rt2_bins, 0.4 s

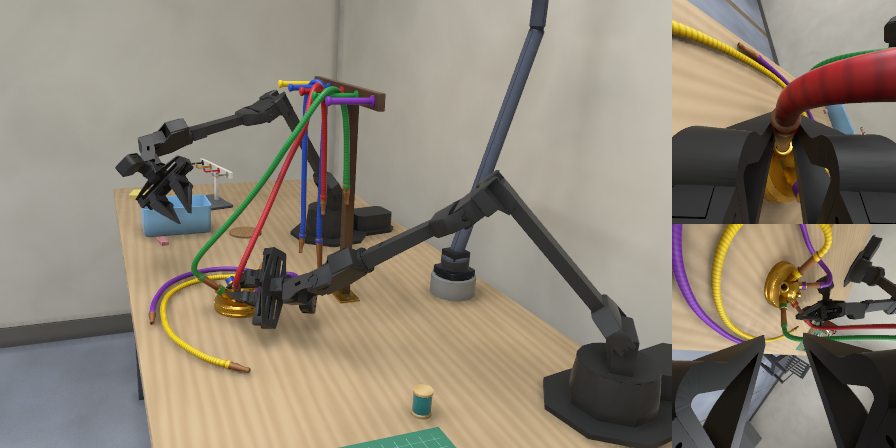R 530 -295 163, -14 80 -58, -55 42 72, 35. L 498 -68 67, 49 -81 -31, -38 -52 76, 9. Camera 893 1010 570, -48 -83 -30, -87 49 4

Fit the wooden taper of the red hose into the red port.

0 128 128 128 128 128 128 121 126 121 123 128 128 128 237
